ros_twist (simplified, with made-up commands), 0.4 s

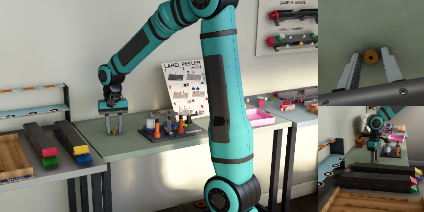R 507 339 16, 0 0 -100, -8 100 0, 34. Camera -1042 405 568, 95 -15 -28, -16 -99 -1

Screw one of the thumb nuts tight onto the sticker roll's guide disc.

twist: {linear: {x: -0.001, y: 0.000, z: 0.001}, angular: {x: 0.00, y: 0.00, z: 0.00}}
gripper: {position: 0.014}
